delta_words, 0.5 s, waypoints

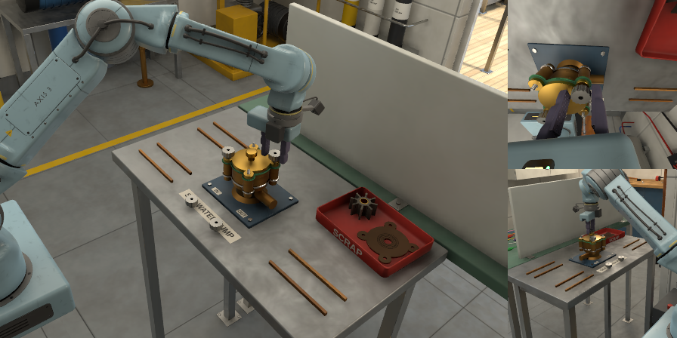R 82 599 840, 0 100 -1, 81 0 -59, 34. Base. Camera 717, 3 60 80, 100 -4 0

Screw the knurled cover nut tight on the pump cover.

R right 1 up 1 away 18 ccw 67 B500500500
